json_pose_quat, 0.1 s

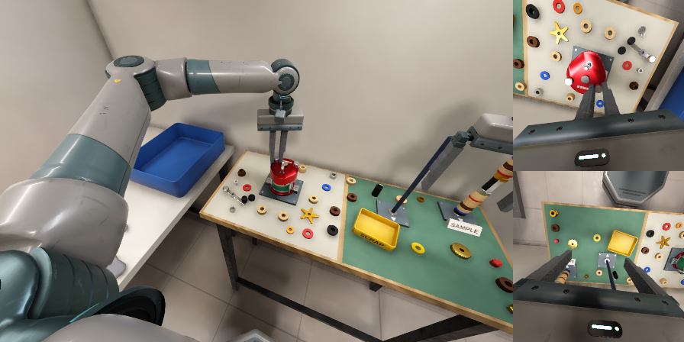R 585 -248 992, 0 0 -100, 0 100 0, 128. L 627 206 903, 0 0 -100, -47 89 0, 18. Base. Camera 130 36 1319, 66 33 -68, 44 -90 0
{"right": {"position": [0.585, -0.248, 0.992], "rotation": [0.001, 0.000, -1.000, -0.001], "gripper": 0.128}, "left": {"position": [0.627, 0.206, 0.903], "rotation": [0.001, 0.240, -0.971, 0.001], "gripper": 0.018}, "base": [0.000, 0.000, 0.000]}

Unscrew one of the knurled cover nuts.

{"right": {"position": [0.585, -0.247, 0.993]}, "left": {"position": [0.628, 0.206, 0.903], "rotation": [0.001, 0.535, -0.845, 0.001], "gripper": 0.000}}
